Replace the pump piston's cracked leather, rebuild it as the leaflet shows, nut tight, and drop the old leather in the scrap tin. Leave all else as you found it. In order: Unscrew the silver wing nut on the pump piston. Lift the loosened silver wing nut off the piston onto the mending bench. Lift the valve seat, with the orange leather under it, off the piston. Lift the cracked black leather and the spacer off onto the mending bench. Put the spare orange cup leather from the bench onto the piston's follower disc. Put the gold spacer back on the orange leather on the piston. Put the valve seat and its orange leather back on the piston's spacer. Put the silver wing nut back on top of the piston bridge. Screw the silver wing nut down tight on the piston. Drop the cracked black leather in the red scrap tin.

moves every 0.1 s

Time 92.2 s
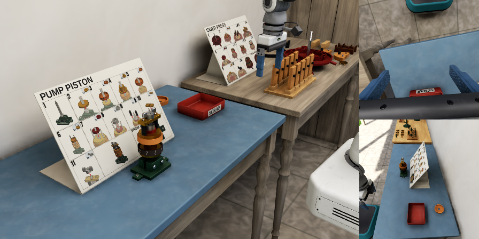C525 R575607565500600500433500426110e616501496

hold
B502500504
B508500514
B515500530
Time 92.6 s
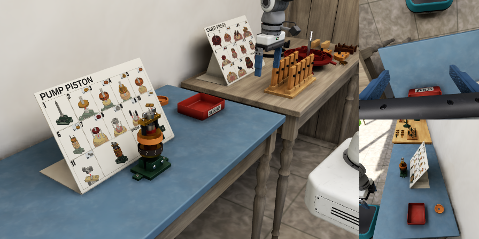C525 R572606565500600500434500425110e615501496

R498501500 B523501548
B530502564
R498500500 B535503579
B539503590
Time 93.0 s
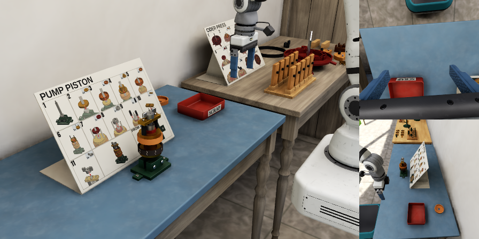C525 R548607563500600500445500417110e601501500

B542505599
R500500499 B544508602
R497501498 B542507599
B537507593
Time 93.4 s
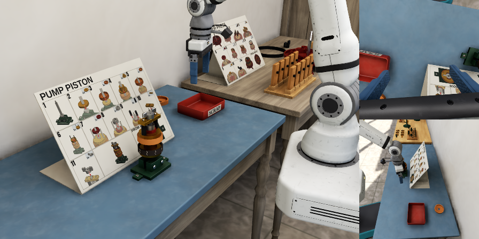C525 R512607549500600500467500405110e579501502

B535512574
B528513556
B519513542
R505498502 B513517518
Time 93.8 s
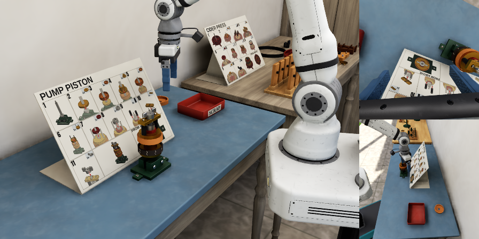C525 R491606535500600500484500401110e563501500

R501500500 B507519496
R500500501
hold
hold
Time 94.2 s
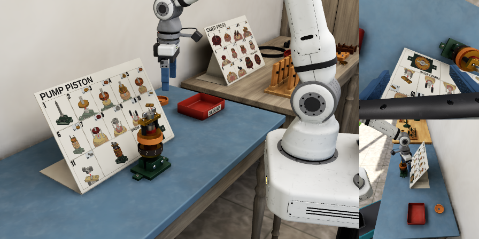C525 R491606536500600500484500401110e562501500

hold
hold
hold
hold
hold
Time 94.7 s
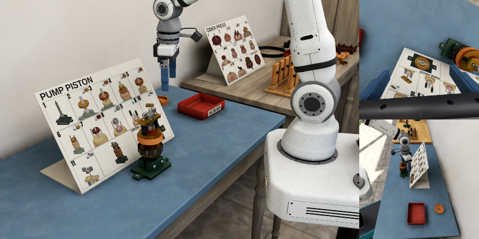C525 R490607536500600500484500401110e562501500

R496500487500503500462 B500500500
R490500472500506500500
R486499457500508500500
R481500449500510500500
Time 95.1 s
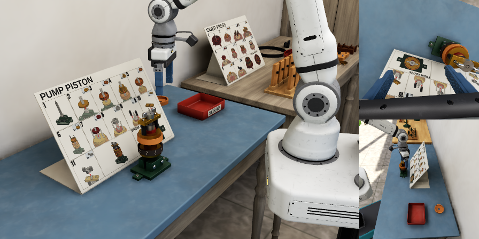C525 R486607522501600500474501403090e562501497

R480500445500511500500
R482499446499511501500
R485500457499509501500
R489500471499506500500
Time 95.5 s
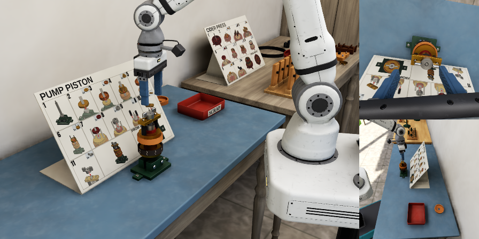C525 R478607502500600501461501408072e559501491

R495500485499503500500
R499499495
R500499499
R500500500500500500500
